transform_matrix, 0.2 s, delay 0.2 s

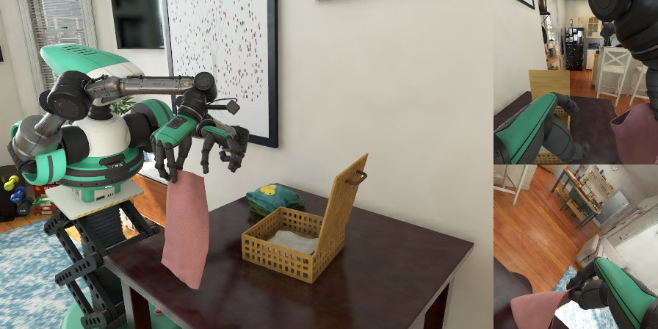R 585 -102 1054, -11 -11 -99, 10 -99 10, 0, tips 14 39 125, 25 49 125, 7 52 126, -10 43 56, -22 41 51. L 564 67 1023, 38 -53 -76, -90 -40 -18, 60, tips 15 -9 124, 24 -84 125, 6 -84 125, -10 -40 66, -21 -39 60. Camera 1264 -603 1352, -63 71 -32, 75 66 -3
right matrix: 0.989 0.104 -0.107 0.585 0.092 -0.990 -0.111 -0.102 -0.118 0.100 -0.988 1.054; gripper: 0.000; thumb: 0.014 0.039 0.125; index: 0.025 0.049 0.125; middle: 0.007 0.052 0.126; ring: -0.010 0.043 0.056; little: -0.022 0.041 0.051
left matrix: 0.206 -0.900 0.383 0.564 -0.752 -0.397 -0.527 0.067 0.627 -0.180 -0.758 1.023; gripper: 0.060; thumb: 0.015 -0.009 0.124; index: 0.024 -0.084 0.125; middle: 0.006 -0.084 0.125; ring: -0.010 -0.040 0.066; little: -0.021 -0.039 0.060

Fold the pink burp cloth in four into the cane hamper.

right matrix: 0.989 0.104 -0.107 0.585 0.092 -0.990 -0.111 -0.101 -0.118 0.100 -0.988 1.054; thumb: 0.017 0.060 0.117; index: 0.021 0.040 0.121; middle: 0.005 0.042 0.121; little: -0.021 0.041 0.052
left matrix: 0.197 -0.893 0.404 0.565 -0.683 -0.421 -0.597 0.042 0.704 -0.159 -0.693 1.028; little: -0.021 -0.039 0.059
